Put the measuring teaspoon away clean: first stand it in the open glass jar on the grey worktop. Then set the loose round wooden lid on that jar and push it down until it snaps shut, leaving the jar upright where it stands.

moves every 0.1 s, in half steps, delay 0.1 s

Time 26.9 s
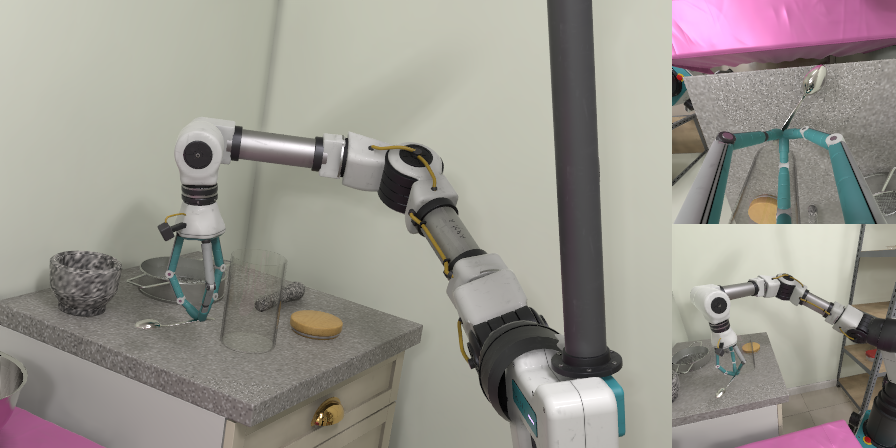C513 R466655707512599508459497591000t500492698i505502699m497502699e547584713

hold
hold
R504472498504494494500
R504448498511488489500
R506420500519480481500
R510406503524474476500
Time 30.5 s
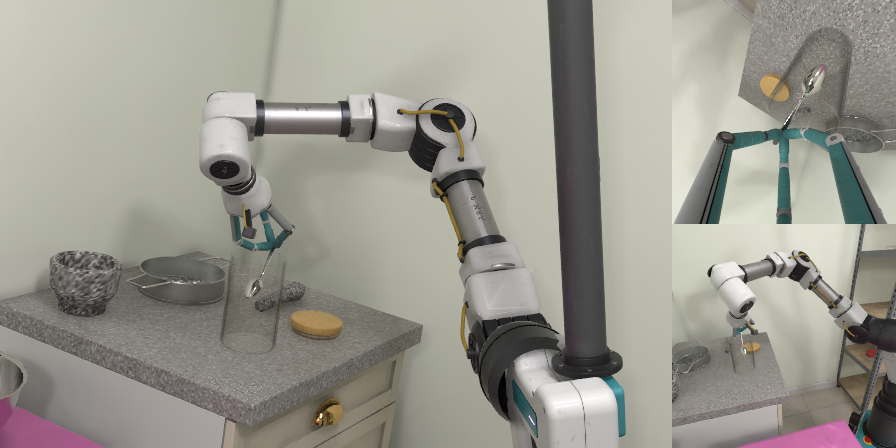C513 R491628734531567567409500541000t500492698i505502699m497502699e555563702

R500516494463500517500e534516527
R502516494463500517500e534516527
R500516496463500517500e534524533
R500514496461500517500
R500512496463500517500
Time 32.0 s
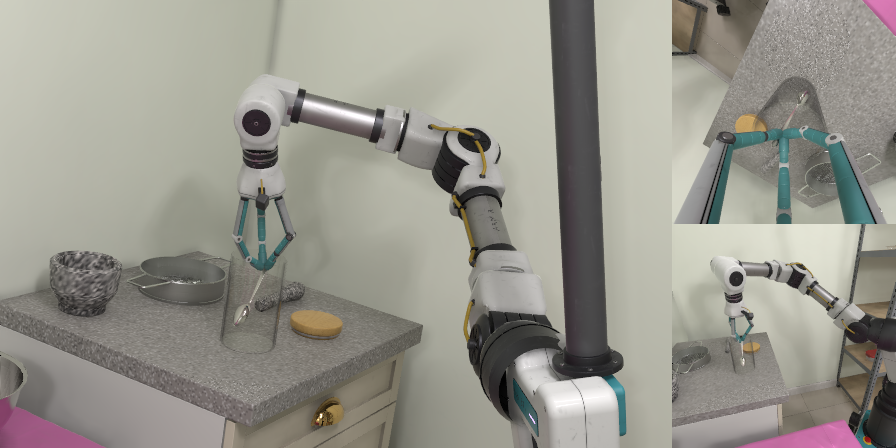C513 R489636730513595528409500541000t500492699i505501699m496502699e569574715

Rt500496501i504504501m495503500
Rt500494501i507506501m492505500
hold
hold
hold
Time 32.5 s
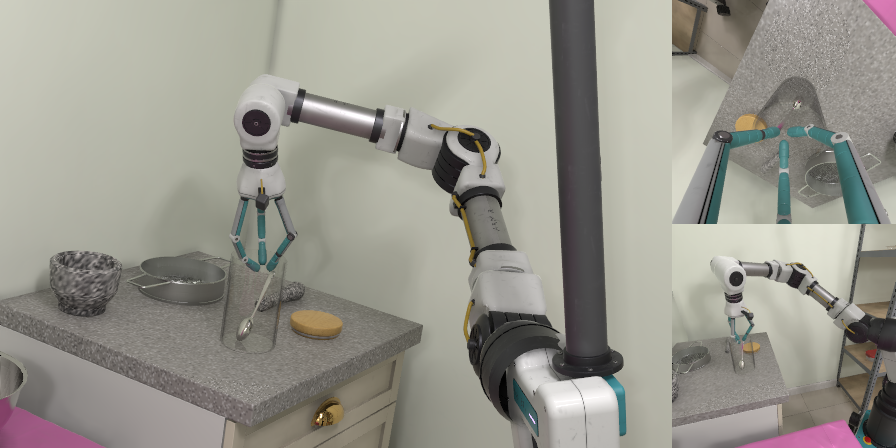C513 R489636730513595528409500541015t500486699i512507700m488507699e569574715

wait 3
R504476498t500494500i505503500m495503500
R506452500500502502500t500489500i510506500m490506500
R515420509498510504500t500485500i514508500m486508500
R528402522493520508500t500484500i515509500m485509500
R551408542489532509500t500483500i515509500m485509500e531476486
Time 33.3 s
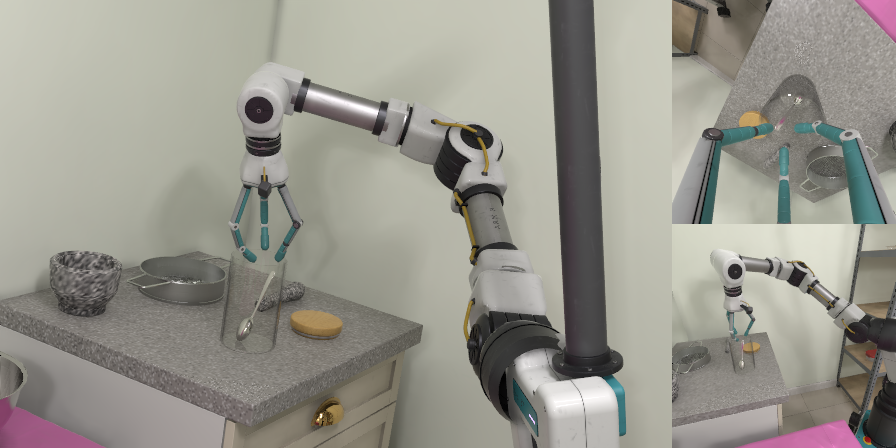C513 R490627731513596526410500545048t500469700i526515700m474515699e570571713

R570428561487540513500t500483500i515509500m485509500e548488498
R583466574487546515500t500483500i516509500m485509500e564498507
R586502579485548515500t500483500i516509500m484509500e571522521
R583538576485548515500t500483500i515509500m484509500e572544533
R577562568485548515500t500484500i515508500m485508500
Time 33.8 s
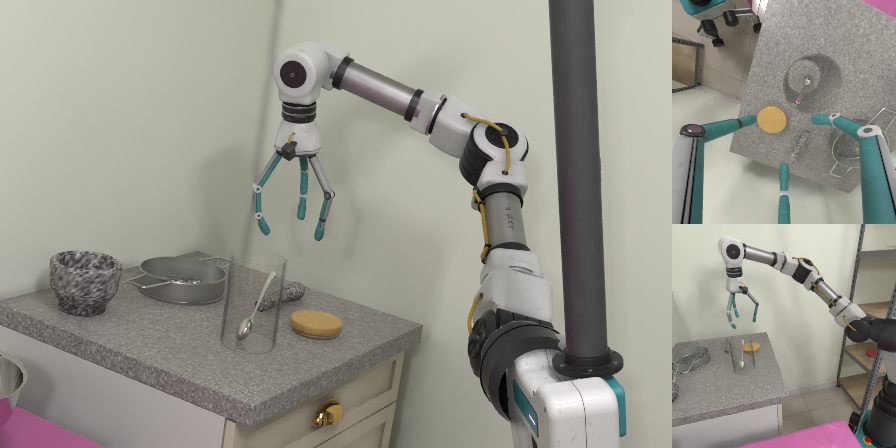C513 R502620742510598515425497566099t500444700i548528700m452528699e580570714

R570582561485548515500
R564596555485548515500
R557612548487544513500
R547624540487540511500
R534618527491528507500
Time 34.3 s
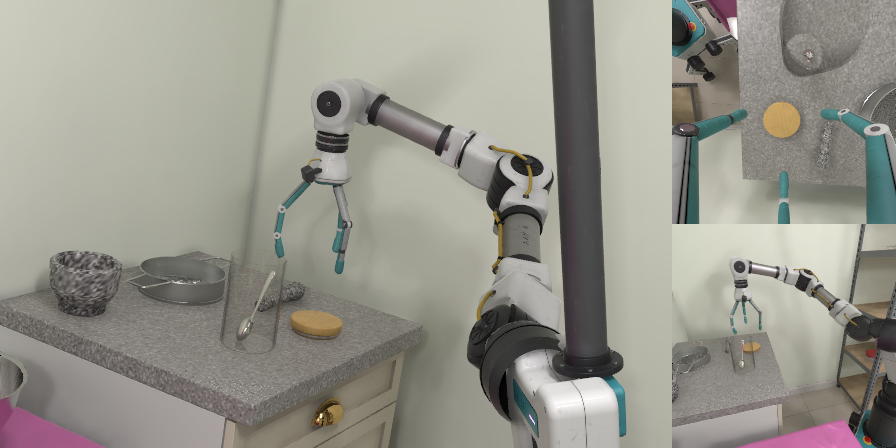C513 R514637753502600503449499586126t500431700i560535700m440535699e595583721

R521602514
R512566505
R506534500
hold
hold
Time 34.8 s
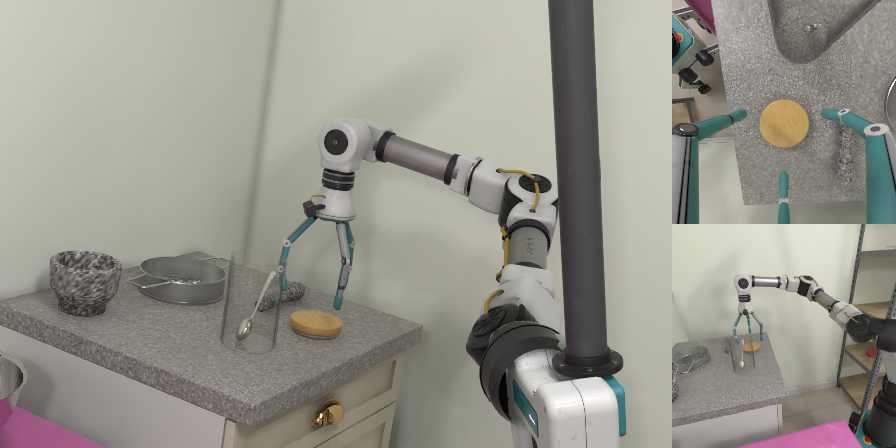C513 R517653756500600500457500590126t500431700i560535700m440535699e601592724

hold
hold
R502516498
R502536498
R502556498
R502562498500498502500
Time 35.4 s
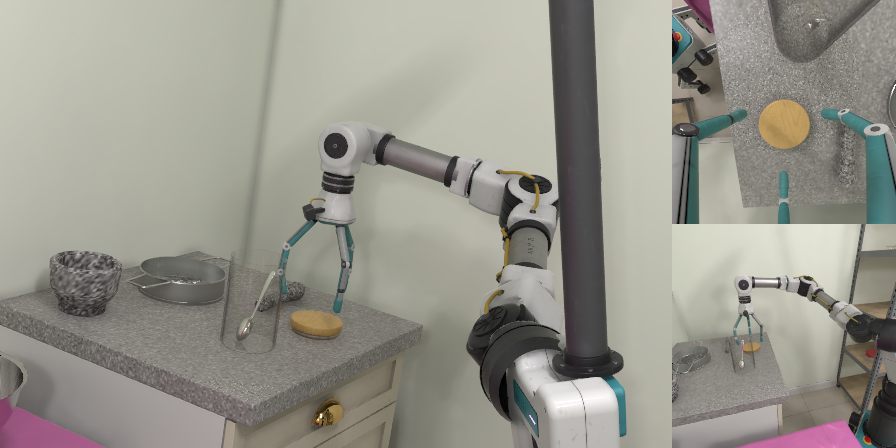C513 R517656756500600500457500590126t500431700i560535700m440535699e602592724

R500558498
R500548498
R502532498
hold
hold
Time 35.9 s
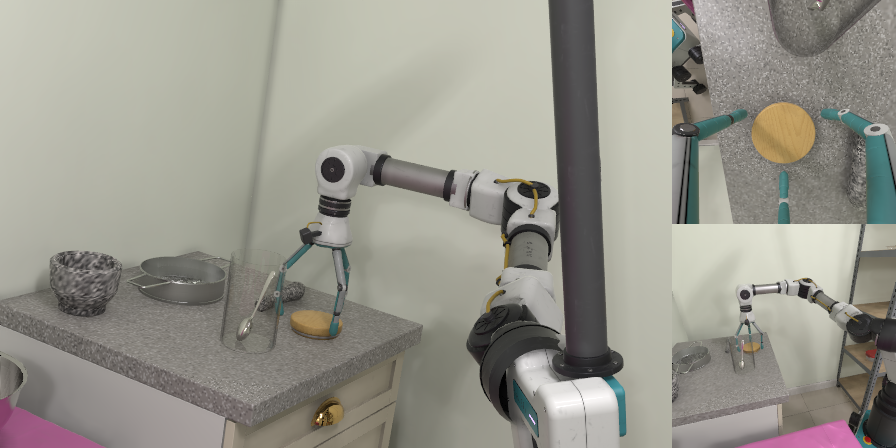C513 R517667756500600500457500590126t500431700i560535700m440535699e603595725

hold
hold
Rt500505500i496498500m505497500
Rt500511500i491495500m510494500
Rt500511500i490495500m511494500
Rt500511500i490495500m511494500
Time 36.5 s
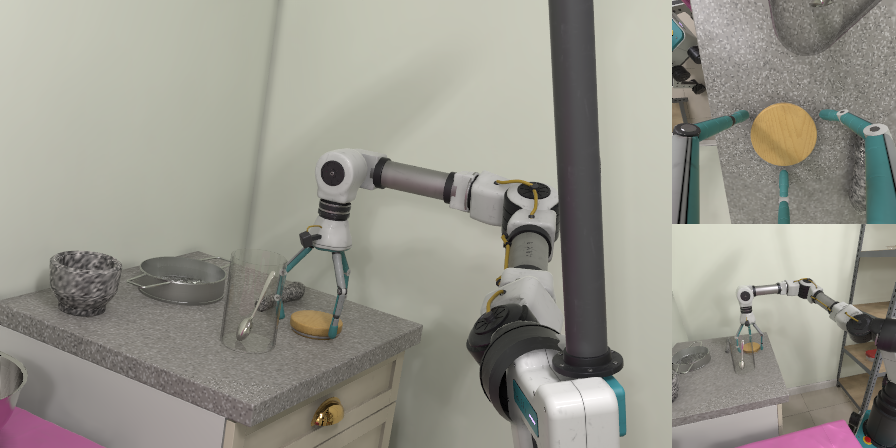C513 R517667756500600500457500590116t500436700i557533700m445532699e603595725

Rt500512500i490494500m511494500
Rt500511500i490494500m505497500
Rt500507499i491494499m510494499
Rt500525496i467481494m533480494
Rt500542490i446468484m555468483
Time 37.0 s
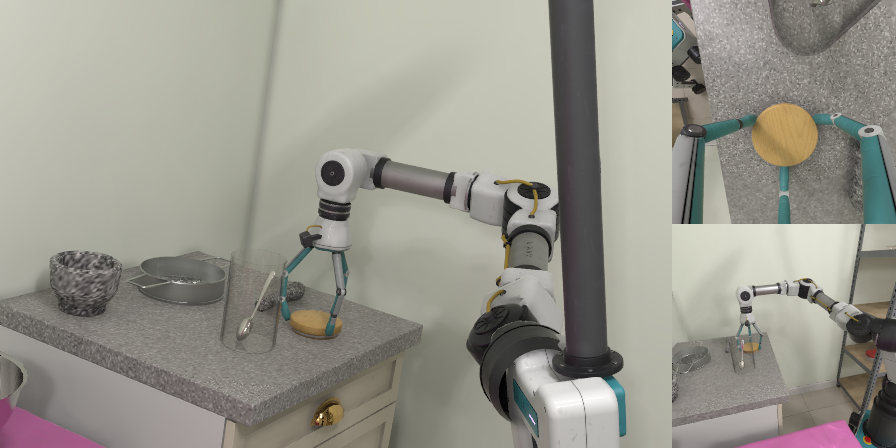C513 R517667756500600500457500590094t500448699i547528700m454527699e603595725

Rt500549488i439464479m562464478
hold
Rt500545489i439463478m561463477
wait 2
R500478496
R500458496
R498430494
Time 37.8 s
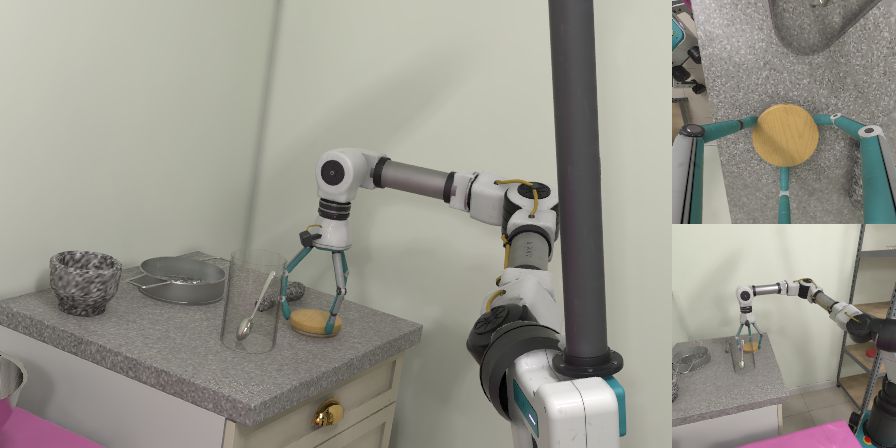C513 R517666756500600500457500590091t500451698i546528699m455527699e603595725

R497408492
R493386487
R487372483i439464478m562464477
R482364475
R476362468e453442481
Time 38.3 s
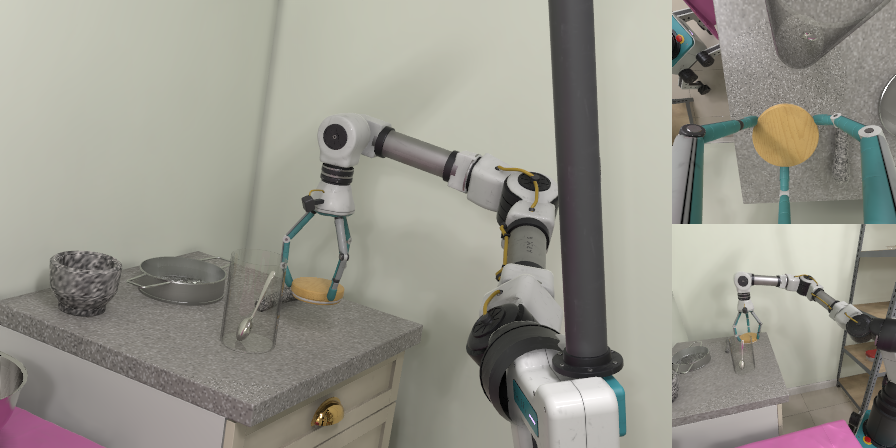C513 R516648755499600500457500590091t500451698i546528699m455527699e600591724

R467366459e446424470
R457370451e441418464
R446380438
R435394429
R424416418i438465478m562464477
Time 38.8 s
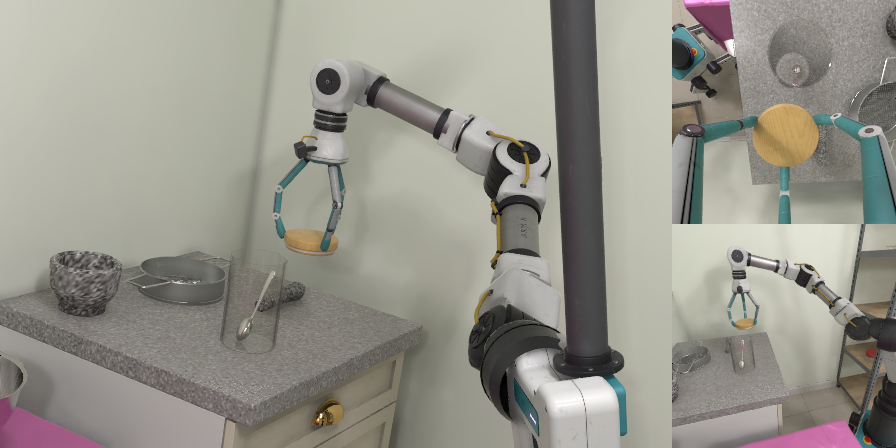C513 R507622745500600500457500590091t500451698i546528699m455527699e589574717

R416440410
R411476405
R415510407
R431538425
R454552448
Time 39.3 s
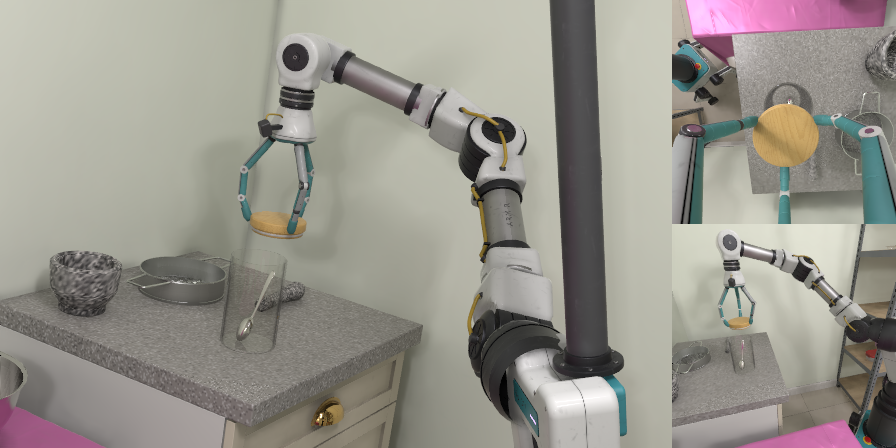C513 R492616730500600500457500590091t500451698i546529699m455527699e578567712

R476542470500500502500
hold
Rm563465477
hold
hold
